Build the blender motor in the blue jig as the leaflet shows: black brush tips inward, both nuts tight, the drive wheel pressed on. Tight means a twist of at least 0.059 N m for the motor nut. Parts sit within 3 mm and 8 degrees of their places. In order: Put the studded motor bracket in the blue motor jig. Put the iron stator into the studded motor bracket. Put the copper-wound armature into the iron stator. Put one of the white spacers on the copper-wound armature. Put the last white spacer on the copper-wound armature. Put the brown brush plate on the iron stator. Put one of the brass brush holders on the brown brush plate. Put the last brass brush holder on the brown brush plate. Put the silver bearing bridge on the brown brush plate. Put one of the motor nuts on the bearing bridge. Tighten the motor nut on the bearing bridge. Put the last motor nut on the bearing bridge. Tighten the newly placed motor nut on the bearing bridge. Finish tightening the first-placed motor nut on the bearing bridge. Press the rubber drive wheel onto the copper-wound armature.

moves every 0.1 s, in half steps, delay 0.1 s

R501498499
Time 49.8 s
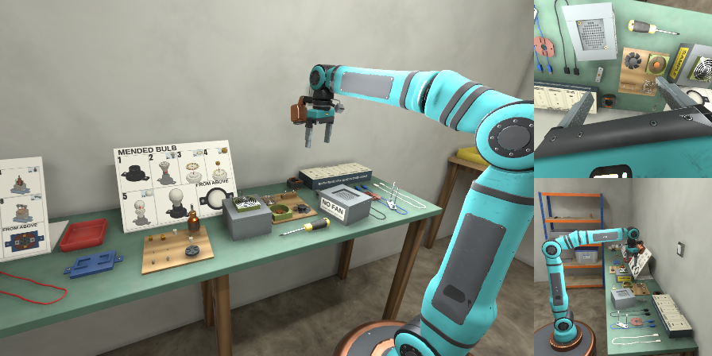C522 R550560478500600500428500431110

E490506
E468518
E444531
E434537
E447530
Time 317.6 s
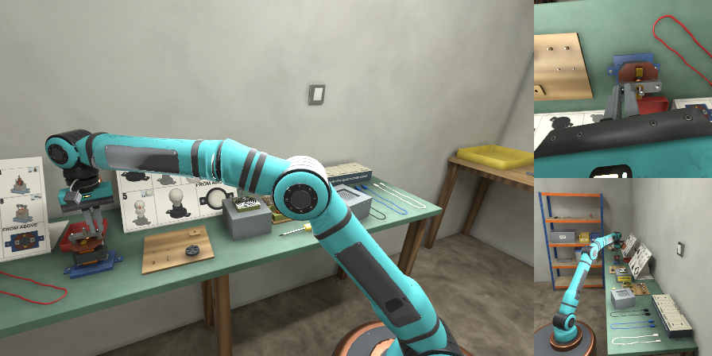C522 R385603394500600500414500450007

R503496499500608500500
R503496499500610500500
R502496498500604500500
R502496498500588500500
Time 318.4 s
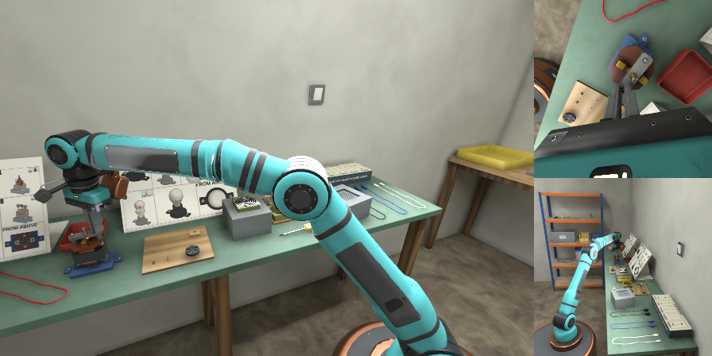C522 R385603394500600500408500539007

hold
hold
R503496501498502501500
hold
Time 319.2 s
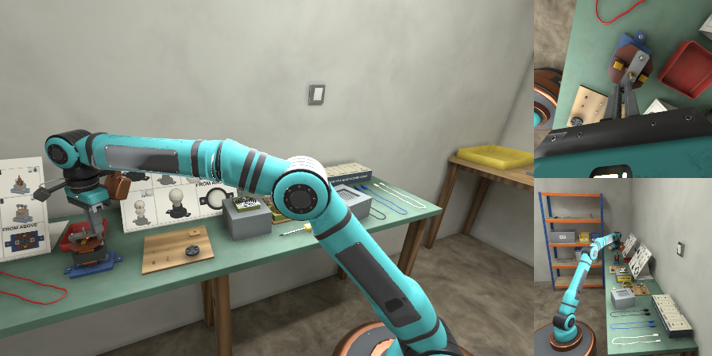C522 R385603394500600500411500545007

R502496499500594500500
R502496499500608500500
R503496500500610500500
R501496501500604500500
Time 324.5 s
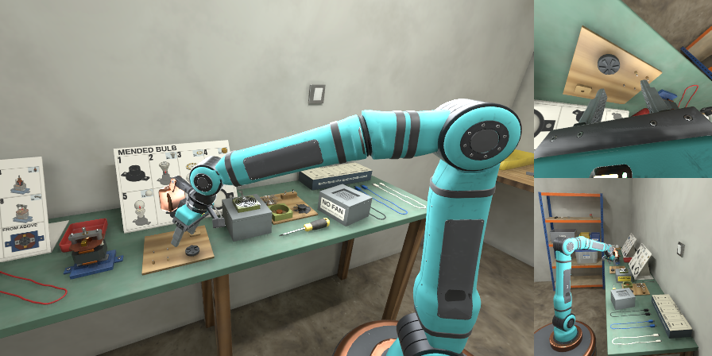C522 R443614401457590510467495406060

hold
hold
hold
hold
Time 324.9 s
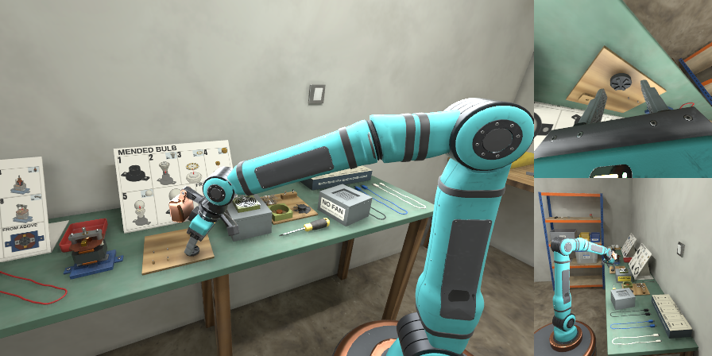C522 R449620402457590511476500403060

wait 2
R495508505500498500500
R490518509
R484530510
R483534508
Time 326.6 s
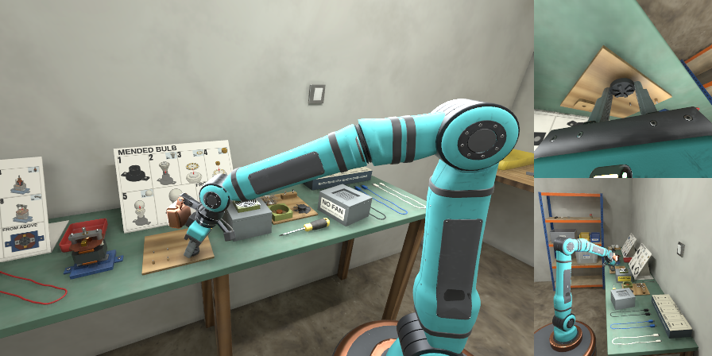C522 R446626403457590510477500403040

R477432497500498500500
R453408493500496500500
R419390486500494498500
R394380483500492498500
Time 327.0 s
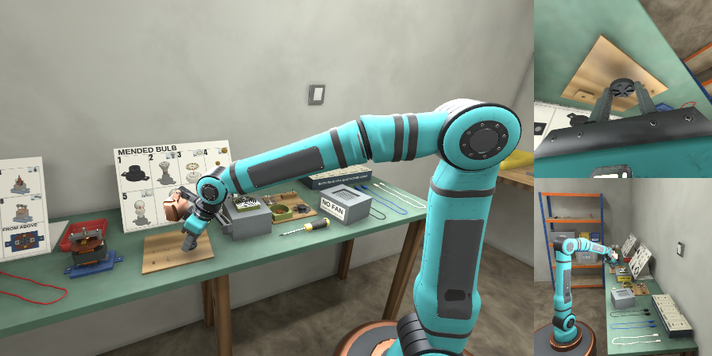C522 R443618403457590510478500403040

R369384480500490500500
R352394476500488502500
R336416473500486502500
R326434473503486504500
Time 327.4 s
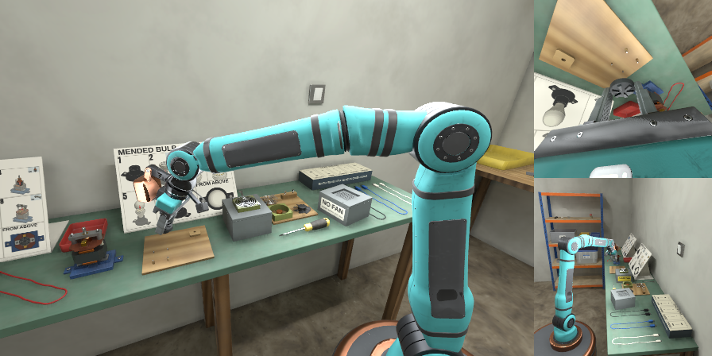C522 R423600400458590508483501401040

R321452471500486502500
R320460470500486502500
R329466471498488502500
R344474475496488502500
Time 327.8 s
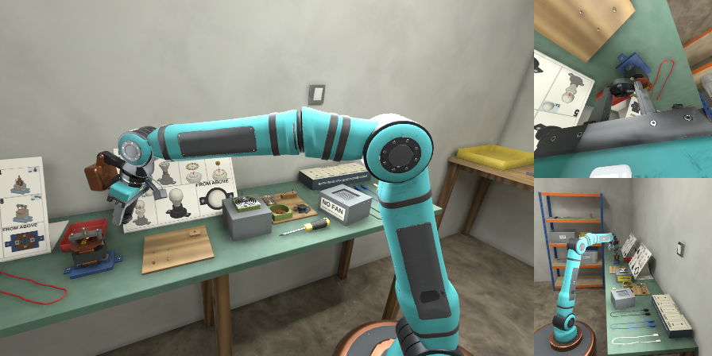C522 R400593396457590506489501401040

R384492481
R425510486
R461516493
hold
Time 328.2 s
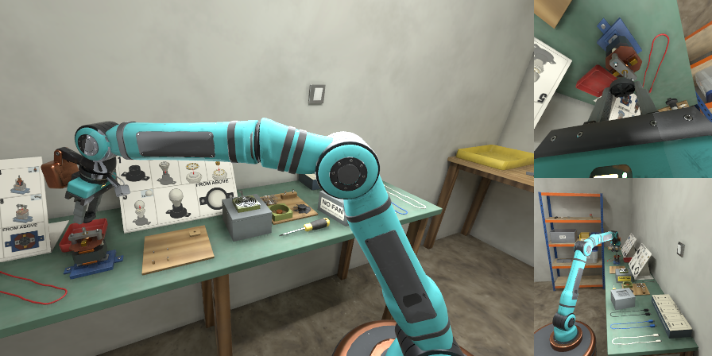C522 R379592393457590502494500400040

R496504500500500500500
R500498500
hold
hold
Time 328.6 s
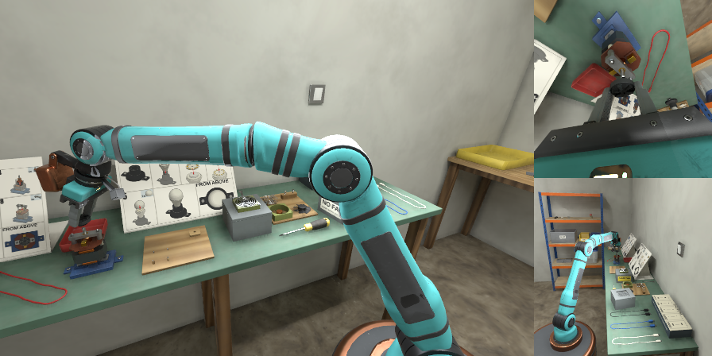C522 R377593392456590502494499400040

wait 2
R504496498
R506498496502500502500
hold
R508498494502498504500
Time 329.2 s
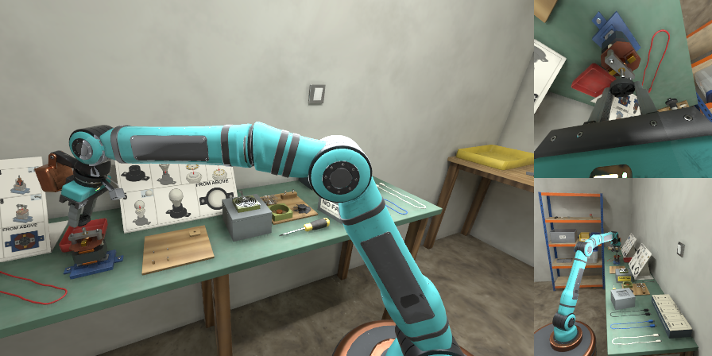C522 R377593392457590502494500400040

R506500496
R506502496
R504506498
R502506500
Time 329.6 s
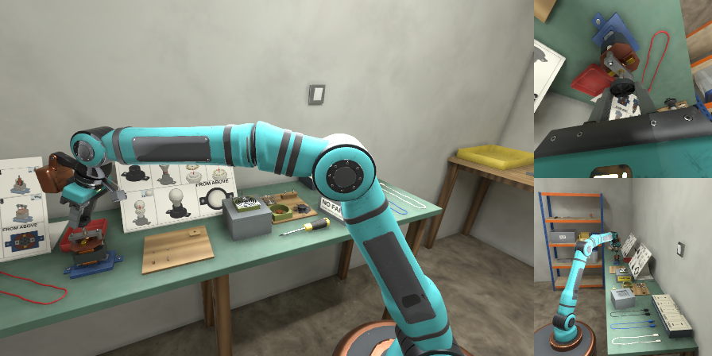C522 R378594391455589503495500400040

R502506500
R502506500
R504508500
R504508500
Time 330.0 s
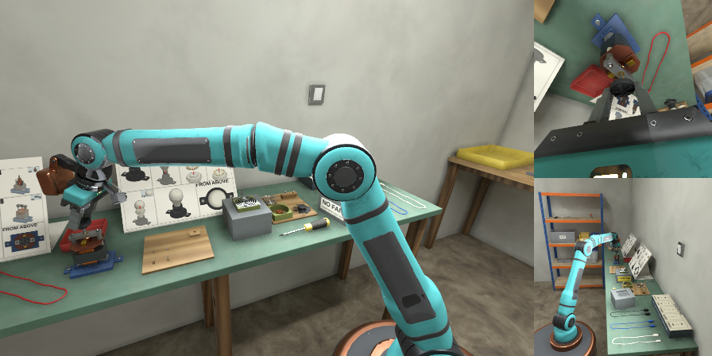C522 R378595391455589503495500400040

R504508500
R502508500
R502510500
R502510500
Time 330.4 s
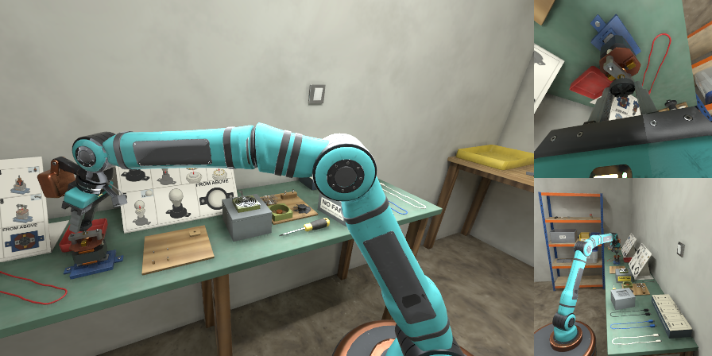C522 R378597391455589503495500400040

hold
R502506502
hold
R502496500
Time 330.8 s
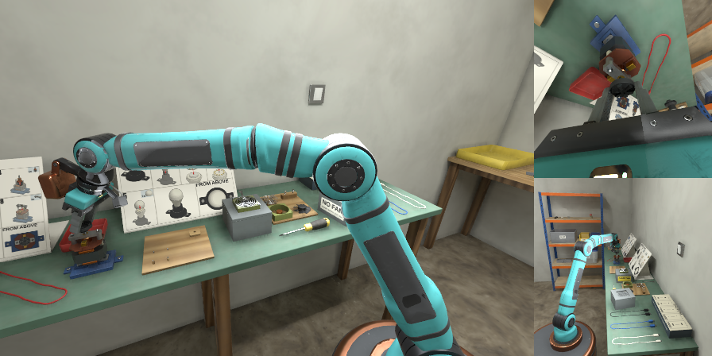C522 R378597391455589502495500400040

hold
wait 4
R502494502
hold
R502492502
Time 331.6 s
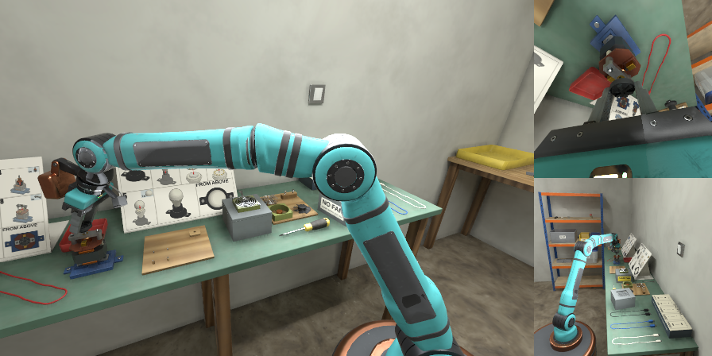C522 R378597391455589502495500400040

hold
hold
hold
hold
R504496500
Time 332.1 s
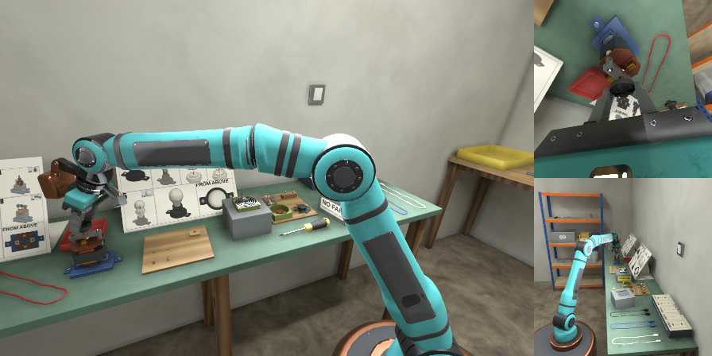C522 R378597391456590502495500400040

R504496500500500500500
hold
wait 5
R502496500500500500515
R502494500
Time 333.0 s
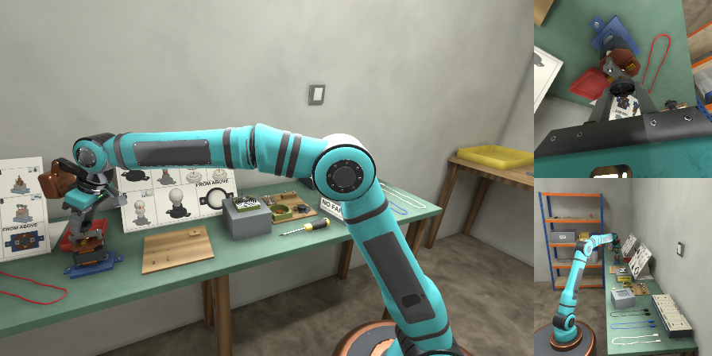C522 R378597391455589502495500400040

R502492500502500500500
hold
hold
hold
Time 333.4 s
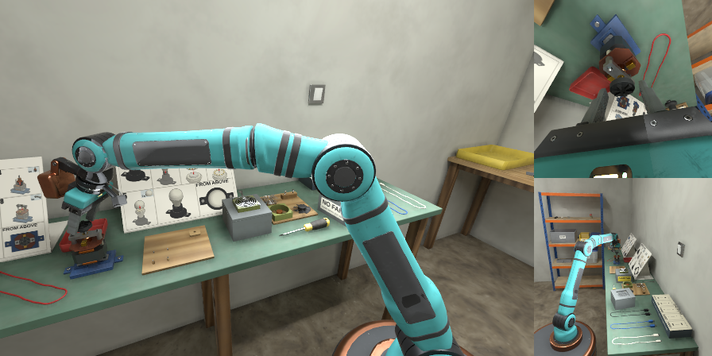C522 R378597391456590502495500400055

R504494500
R504478500
R510458499500500500515
R532438498502502502500
R556426495504502502500
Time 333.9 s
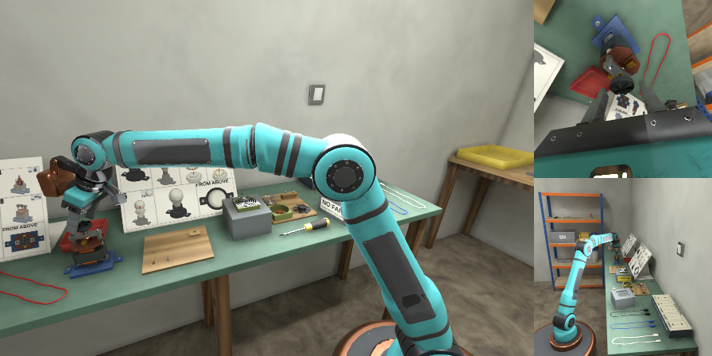C522 R378595391456590503495500400065

R570432492
R568444492504502502500
R550466495
hold
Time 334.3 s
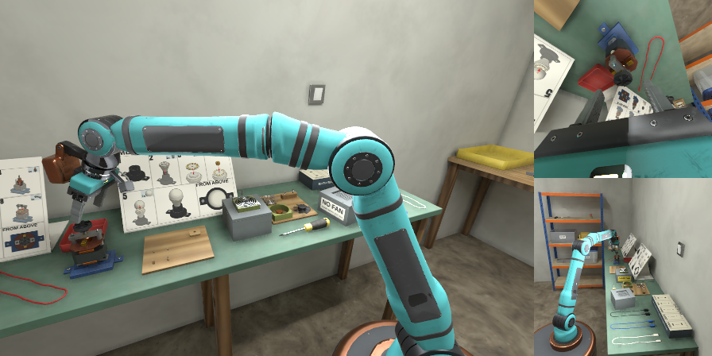C522 R386586391455589505494502400070

R514490499502500500500
hold
hold
hold
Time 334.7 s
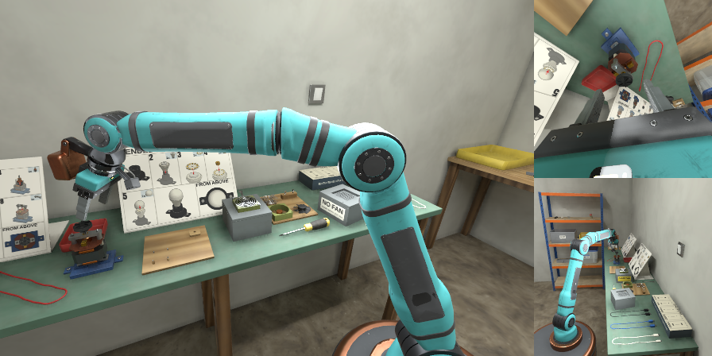C522 R389584390455589506494503400070

hold
hold
hold
hold
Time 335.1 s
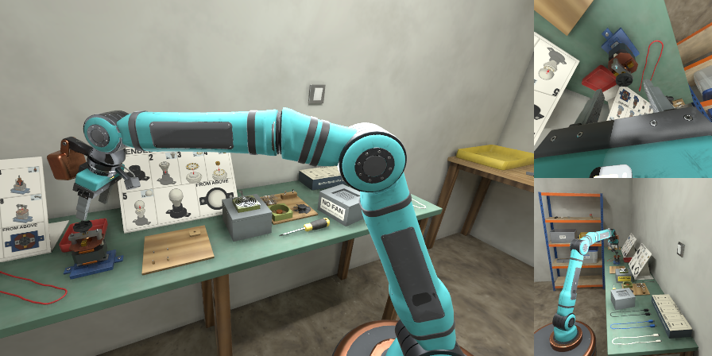C522 R389584390455589506494503400070

hold
hold
hold
hold
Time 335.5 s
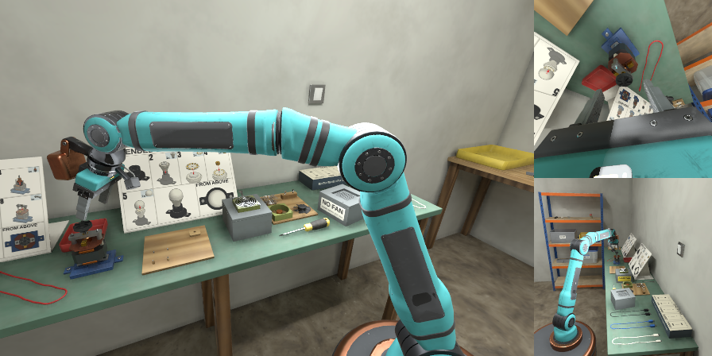C522 R389584390455589506494503400070

done
